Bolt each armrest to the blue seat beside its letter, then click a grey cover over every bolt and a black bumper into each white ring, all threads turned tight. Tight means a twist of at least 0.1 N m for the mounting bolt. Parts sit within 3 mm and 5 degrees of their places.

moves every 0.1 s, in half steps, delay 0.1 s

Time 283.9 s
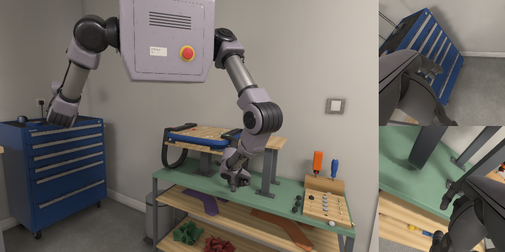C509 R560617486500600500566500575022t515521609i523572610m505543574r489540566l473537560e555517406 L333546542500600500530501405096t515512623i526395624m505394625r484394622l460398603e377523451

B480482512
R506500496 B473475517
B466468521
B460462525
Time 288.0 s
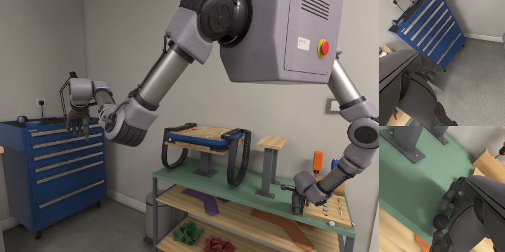C509 R628636474500600500544500590022t515521609i523572610m505543574r489540566l473537560e638525406 L390547464500600500555500417096t515512623i526395624m505394625r484394622l460398603e457523389

Rt500506500i500495500
hold
Rt500503500i500495500
Ri500495500
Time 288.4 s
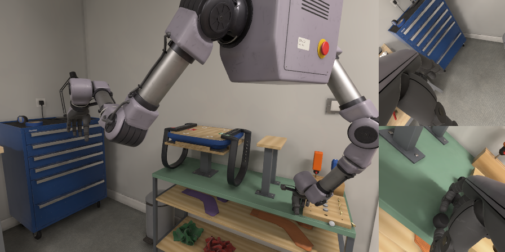C509 R628636474500600500544500590014t515526609i523566610m505543574r489540566l473537560e638525406 L390547464500600500555500417096t515512623i526395624m505394625r484394622l460398603e457523389

Rt500501500i500495500
Rt500502500i500495500
Rt500503500i500495500
Rt500500499i500499499
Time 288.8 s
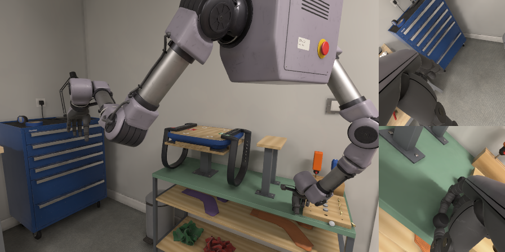C509 R628636474500600500544500590011t515527609i522562610m505543574r489540566l473537560e638525406 L390547464500600500555500417096t515512623i526395624m505394625r484394622l460398603e457523389

Rt500501498i500499498m500500498r500500498l500500498
Rt501504498i500497498m500500497r500500497
Rm500500497l500500497
Ri500497500m500500497r500500497
Rm500500497l500501498
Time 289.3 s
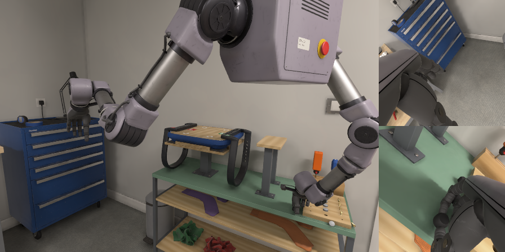C509 R628636474500600500544500590010t515527608i522561609m505544571r489540563l473537557e638525405 L390547464500600500555500417096t515512623i526395624m505394625r484394622l460398603e457523389

Rr500501498
Rl500501499
hold
R502500501
R501500503
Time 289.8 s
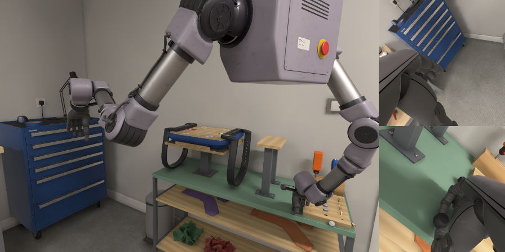C509 R628636474500600500544500590010t515528608i522561610m505544569r488541561l473539555e638525406 L390547464500600500555500417096t515512623i526395624m505394625r484394622l460398603e457523389

hold
hold
hold
R500482500500502500500
R503462499498502499500
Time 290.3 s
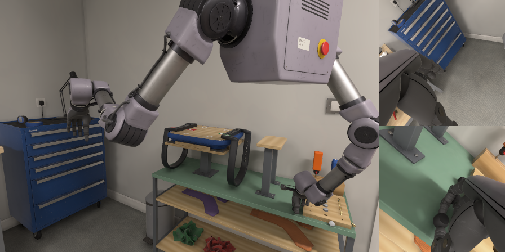C509 R628636475500600500544500590010t515528608i522561610m505544569r488541561l473539555e638525405 L390547464500600500555500417096t515512623i526395624m505394625r484394622l460398603e457523389

R514442491498506499500
R531434482500512500500
R561448470500522500500
R584470460498532499500t500502500i500496498l500500499
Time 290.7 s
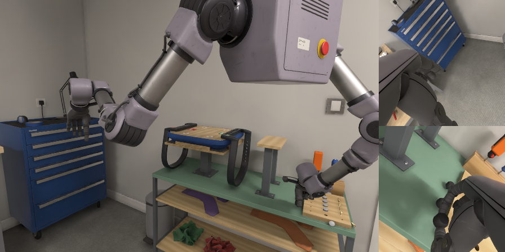C509 R632624472499600499550501587010t515528608i522561610m505544568r488541561l473539555e645517398 L390547464500600500555500417096t515512623i526395624m505394625r484394622l460398603e457523389

R596484456500538500500
R599492455500538500500
R600498453501538498500
R599504455501538498500
